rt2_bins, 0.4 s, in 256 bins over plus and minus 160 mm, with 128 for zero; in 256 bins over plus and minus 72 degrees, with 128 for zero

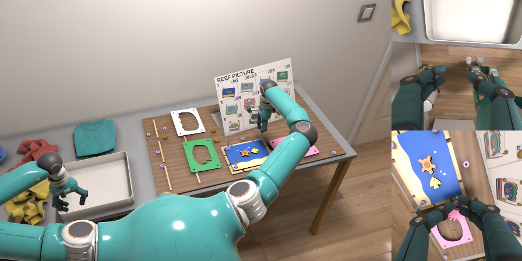R 521 -525 129, 5 0 -100, 97 -26 4, 6, tips 0 -13 145, 12 10 147, -12 11 146. L 306 308 185, 0 0 -100, 0 -100 0, 38, tips 0 28 145, 12 -27 147, -12 -27 147. Base. Camera -429 10 1174, 69 -16 -71, -26 -96 -4

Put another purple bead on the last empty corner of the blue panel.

0 128 128 116 129 126 128 255 128 128 128 128 127 127 128 128 128 128 128 128 128 128 128 177 128 128 128 128 128 128 128 128 128 128 128 128
